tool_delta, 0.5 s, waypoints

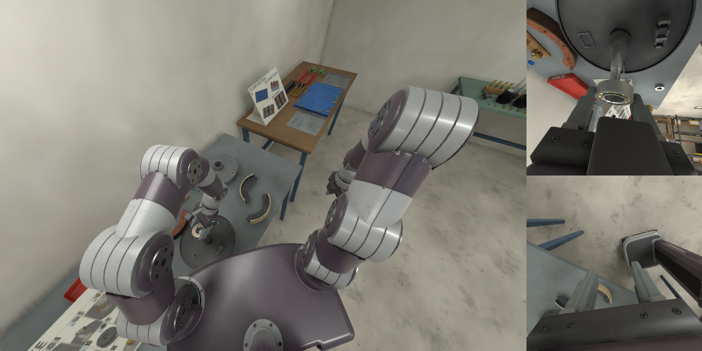R 269 602 326, 0 100 0, 17 0 -99, 54. L -263 709 243, -45 82 -36, 64 1 -77, 57. Base. Camera 913, 0 81 59, 100 0 0

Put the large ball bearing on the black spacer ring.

R500500500 L531497543500499500484 B500500500
